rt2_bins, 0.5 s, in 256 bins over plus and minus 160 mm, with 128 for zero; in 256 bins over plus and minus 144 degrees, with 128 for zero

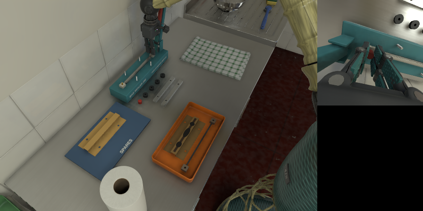R 771 -544 97, -1 0 -100, 31 95 0, 15. Base. Camera 520 365 832, 15 -60 -78, -97 -23 -1

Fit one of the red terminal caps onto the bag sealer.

0 128 128 122 128 128 128 254 128 128 128
